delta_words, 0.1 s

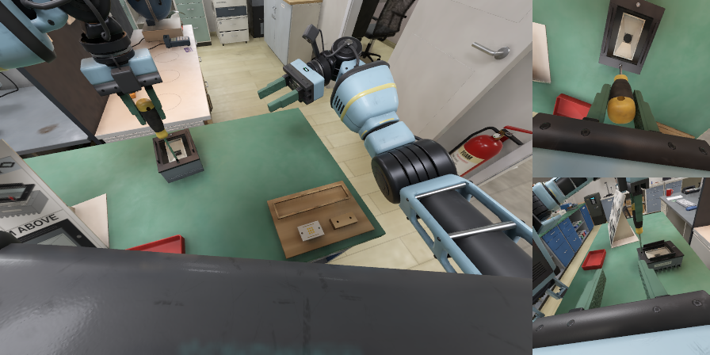R 4 243 404, -88 26 -40, -41 0 91, 50. L -269 256 358, 0 100 -1, 87 1 49, 33. Base. Head 4 55. Camera 490, 0 82 58, 100 0 0

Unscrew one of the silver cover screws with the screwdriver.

R right 0 tipaway 0 L down 2 away 2 ccw 30 close 33 B500500500 E500499
